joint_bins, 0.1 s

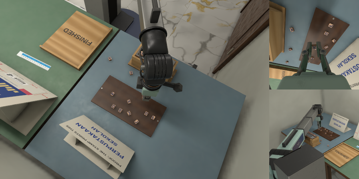R joints 55 88 218 209 0 -87 102, 564 -725 92, 0 -1 -100, 40 -92 1, 15. Torso joints 644. Camera 603 -979 743, -13 36 -92, 86 50 7

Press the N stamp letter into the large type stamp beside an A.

124 130 122 122 129 126 140 0 128
